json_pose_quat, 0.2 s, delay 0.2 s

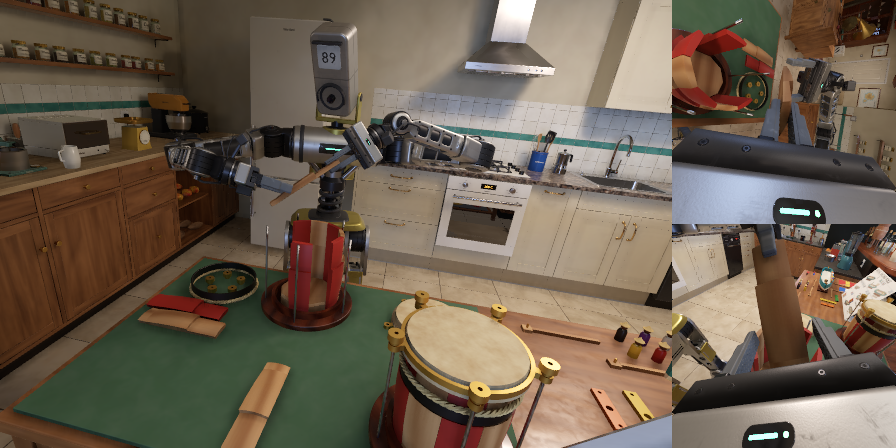R 447 -141 325, -1 97 -26, 93 11 35, 75. L 411 -31 386, 29 -80 -53, -22 -59 77, 12. Base. Camera 1304 -87 572, -93 8 -36, 6 99 8
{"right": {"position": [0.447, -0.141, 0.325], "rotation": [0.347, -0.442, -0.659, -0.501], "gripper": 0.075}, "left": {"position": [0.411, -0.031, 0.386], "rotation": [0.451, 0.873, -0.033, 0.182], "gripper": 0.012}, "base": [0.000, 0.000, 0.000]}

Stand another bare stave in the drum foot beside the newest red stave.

{"right": {"position": [0.447, -0.173, 0.333], "rotation": [0.348, -0.443, -0.658, -0.500]}, "left": {"position": [0.413, -0.024, 0.386], "rotation": [0.449, 0.874, -0.035, 0.184], "gripper": 0.000}}
